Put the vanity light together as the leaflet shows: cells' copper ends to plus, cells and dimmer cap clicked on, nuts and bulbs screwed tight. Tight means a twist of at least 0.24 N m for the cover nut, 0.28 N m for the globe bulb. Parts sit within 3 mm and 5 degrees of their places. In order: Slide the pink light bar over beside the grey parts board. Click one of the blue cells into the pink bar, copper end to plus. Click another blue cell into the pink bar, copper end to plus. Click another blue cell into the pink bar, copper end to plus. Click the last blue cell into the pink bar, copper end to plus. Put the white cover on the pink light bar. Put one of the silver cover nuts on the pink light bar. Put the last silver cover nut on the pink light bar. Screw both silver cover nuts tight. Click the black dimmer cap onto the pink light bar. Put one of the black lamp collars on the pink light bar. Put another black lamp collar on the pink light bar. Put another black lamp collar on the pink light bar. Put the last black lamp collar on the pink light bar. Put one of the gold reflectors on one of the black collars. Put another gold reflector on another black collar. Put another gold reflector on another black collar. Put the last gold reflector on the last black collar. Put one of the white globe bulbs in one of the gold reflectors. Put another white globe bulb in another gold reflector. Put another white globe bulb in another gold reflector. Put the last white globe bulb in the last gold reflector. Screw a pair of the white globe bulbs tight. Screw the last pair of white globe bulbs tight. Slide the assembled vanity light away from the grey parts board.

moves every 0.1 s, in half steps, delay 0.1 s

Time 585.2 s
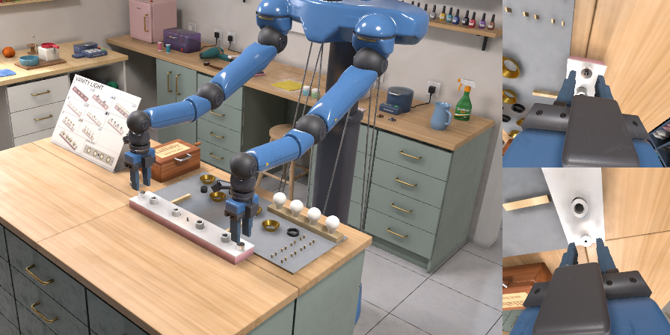C525 R416732700500600500434500425038e471669759 L502732625500600500434500425038e554669686

R500532502e500538500 L500532500e500538500
R500524500e500540500 L500524500e500540500
hold
hold
hold
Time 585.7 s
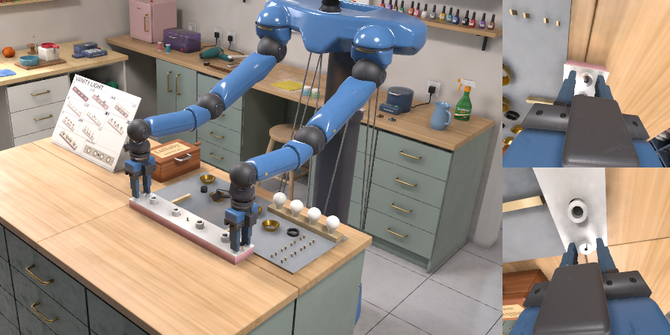C525 R416737700500600500434500425038e471676759 L502737625500600500434500425038e554676686

hold
L502500502
hold
R502502502
R502502504500502498462 L502500502500502500462
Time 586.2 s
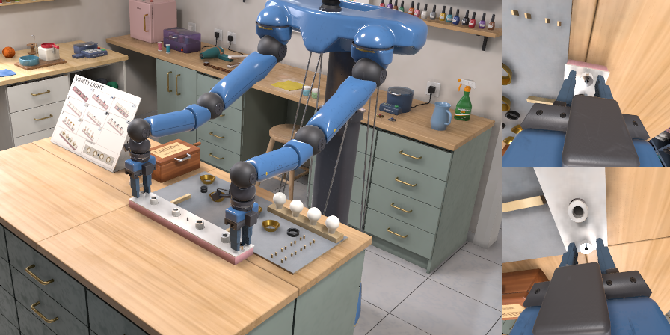C525 R417737700500600500434500425038e471676759 L502737625500600500434500425038e554676686

hold
R500498502500500500500
R502498500
hold
hold
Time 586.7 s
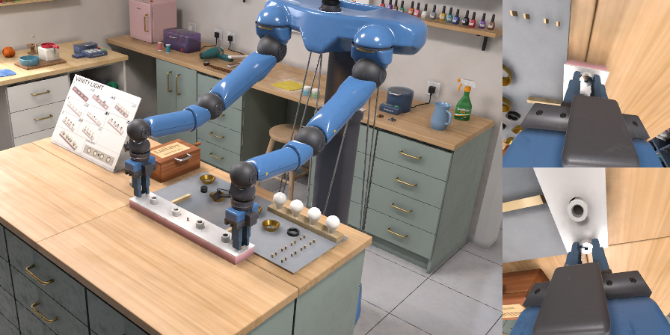C525 R416737701500600500434500425024e471676759 L502737625500600500434500425023e554677686

R502500500500514500500 L502500502502514500500
R502500500500558500500 L502500502502558500500
R502500500500600500500 L502500502500598500500
R502500500500616500500 L502500502500614498500
R502500500500618500500 L502500502502616498500
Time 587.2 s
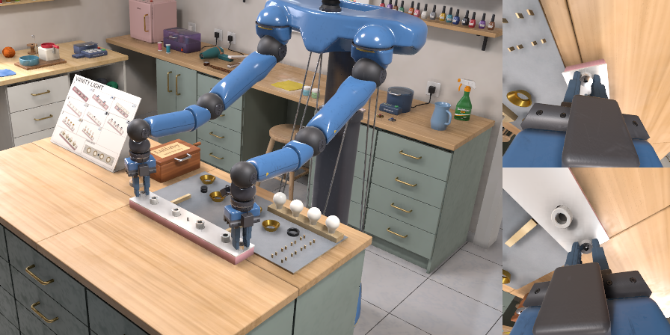C525 R417737701500600500402500479024e471677759 L502737625500600500402500479023e554677686

R500500500502616500500 L500500502502616500500
R500500500502618500500 L500500500502618498500
R500500500500618502500 L500500500500618498500
R500500500500618502500 L500500500500616500500
R500500500500618500500 L500500500500616500500
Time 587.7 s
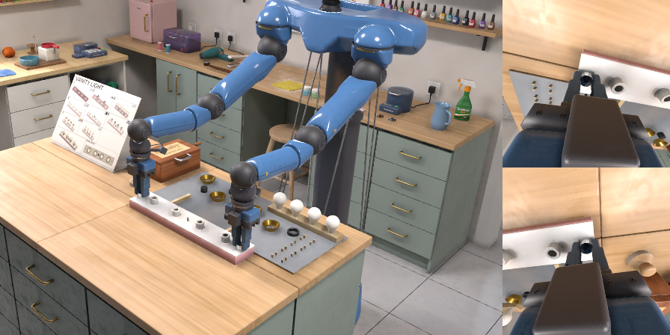C525 R417737701500600500438500579024e471677759 L502737625500600500437500578023e554676686

R500500500502618500500 L500500502500616500500
R500500500502618500500 L500500502500618500500
R500500500500618500500 L500500502502618500500
R498500502500616500500 L500500502502616500500
R500500502502618500500 L500500502500616500500
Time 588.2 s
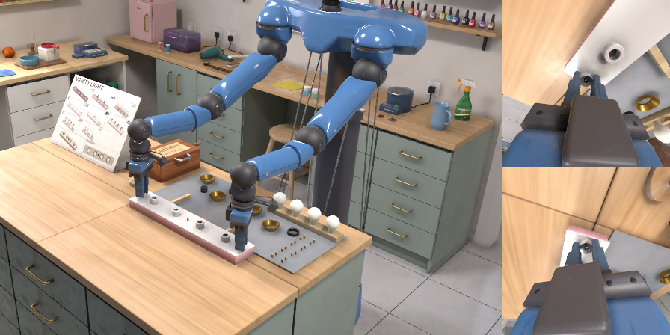C525 R417737700501600500544500590024e471677759 L502737625500600500542500591023e554676686

R500500502502618500500 L500500502500616500500
R500500502502618500500 L500500502502618498500
R500500502502618500500 L500500502500618498500
R500500502502618500500 L502500502500616500500
R500500504502618500500 L502500502502616500500
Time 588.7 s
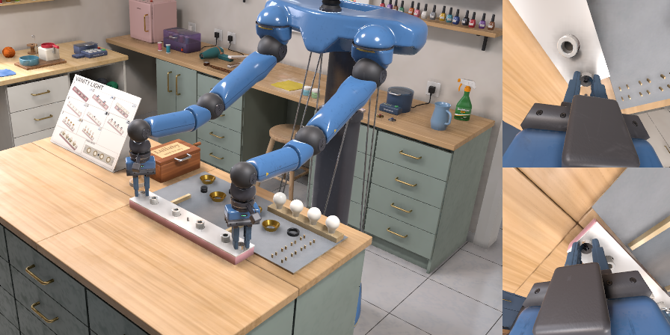C525 R417738700500600500600500500024e471676759 L502737625500600500600500503023e554676686

R502500504500602500500 L502500502502602498500
R502500504500558500500 L502500502500558500500
L502500502500518500500
hold
hold
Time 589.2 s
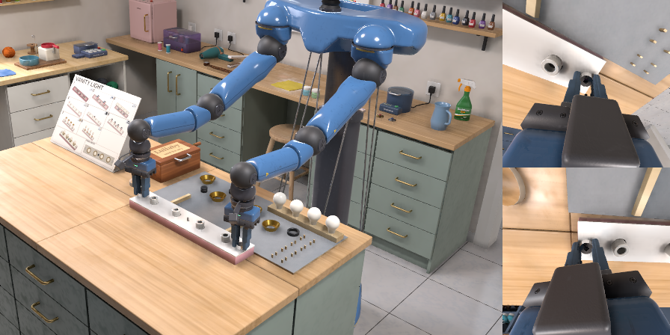C525 R417738700500600499588500453024e471677759 L502737625500600500590500456023e554676686

R500498502500500500500
hold
hold
hold
R500498502500500500500
hold
hold
hold
R500498502500500500514 L502500502500500500515
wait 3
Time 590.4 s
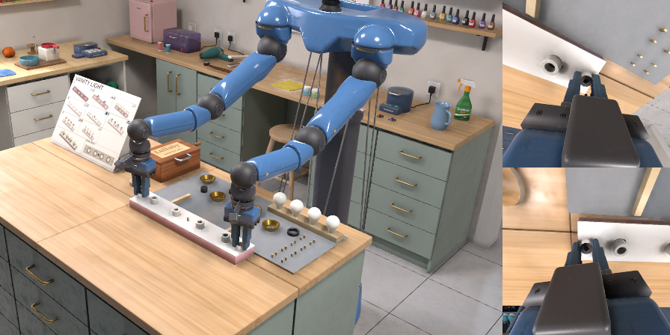C525 R417738700500600499588500453024e471677759 L502737625500600500590500456023e554676686

hold
hold
R502500498500496500500 L500498500500496500500
R502500500500460500500 L500498500500462500500
R502500502500418500500 L500498500500418500500
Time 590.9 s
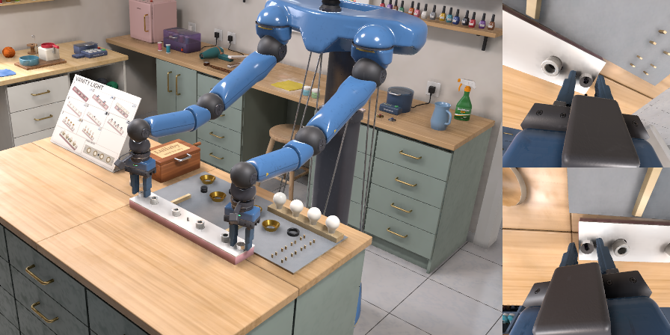C525 R417737700500600500591500458038e471677759 L502738625500600500592500461038e554676686

R502500502500394500500 L500498500500392500500
R502500502500386500500 L500500500498386500500
R500500500500384500500 L500500502498384500500
R500500500500384500500 L500500502500384500500
R500498500500384500500 L500498500500384500500
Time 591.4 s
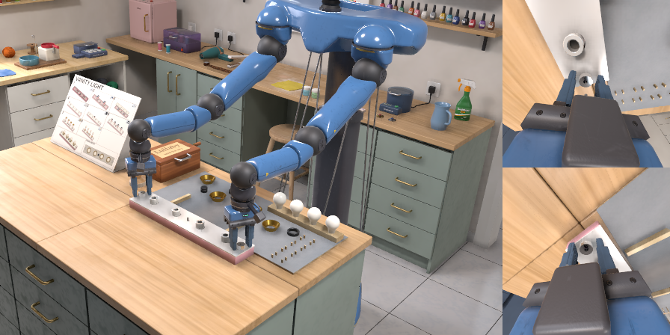C525 R417738701500600500583500555038e471677759 L502738625500600500581500559038e554676686

R500498500500384500500 L500498500500384500500
R500498500500384500500 L502500500500384500500
R502500500500382500500 L502500500500384500500
R502500500500382500500 L500498500500384500500
R500500502500384498500 L500498502500384500500
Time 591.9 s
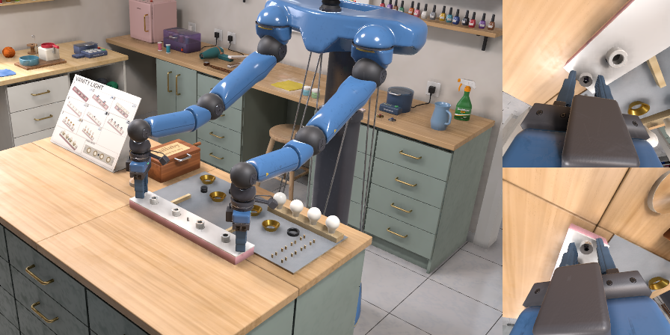C525 R417738700500600500487500599038e471677759 L502738625500600500484500599038e554676686

R500498502500384498500 L500500502498384500500
R500498500500384500500 L500500500498384500500
R500500500500384500500 L500498500500382500500
R500500500500384500500 L502498500500382500500
R500498500498384500500 L502500500500384500500
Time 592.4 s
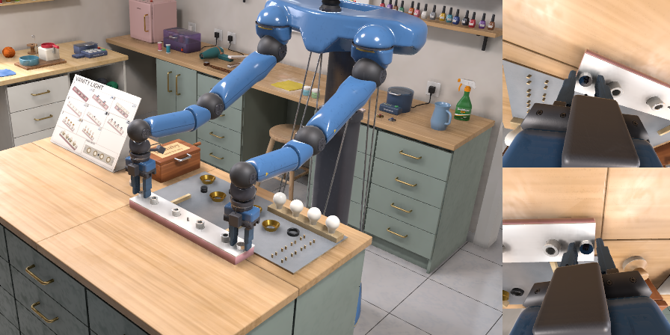C525 R417738701500600500406500533038e471676759 L502737625500600500404500529038e554676686

R502498500498384500500 L500500500500384500500
R500498502500384500500 L500498500498384500500
R500500502500384500500 L500498502498384500500
R500500500500384500500 L500500502500384500500
R502500500500384500500 L500500500500384502500
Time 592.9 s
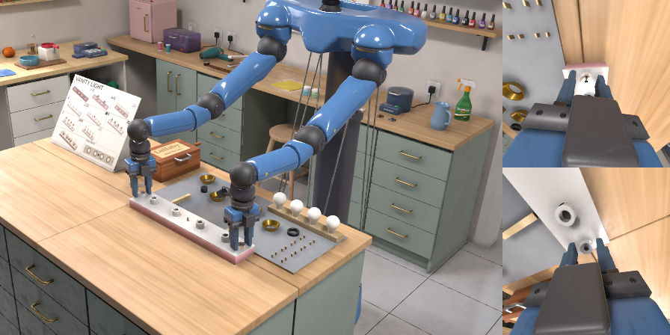C525 R417738701500600500428500431038e471676759 L502737625500600500431500428038e554675686

R502498500500384500500 L502500500498384500500
R500498500500384500500 L502500500500384500500
R500498500498384500500 L500498500500384500500
R500500500498384500462 L500498500498384500462
R500500502500418500500 L500498502498420500500
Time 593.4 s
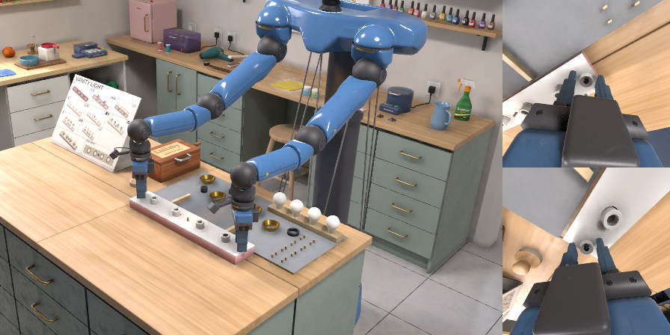C525 R417738701500600500530500404038e471677759 L502738625500600501533500406038e554676686

R500498500500466500500 L500500502500466500500
hold
R500498500500500500500
hold
R500498500500502500500 L500498500500502500500
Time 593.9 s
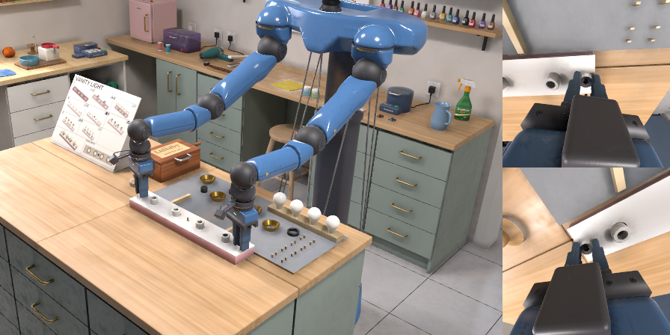C525 R417738701500600500553500416024e471676759 L502738625500600500557500418023e554676686

R500500500500536500500 L500498500500536500500
R500500500500582500500 L500498500500584500500
R500500500500608500500 L500500500500608500500
R500500502500616500500 L500500502502614500500
R500500502500616500500 L500500502502616500500
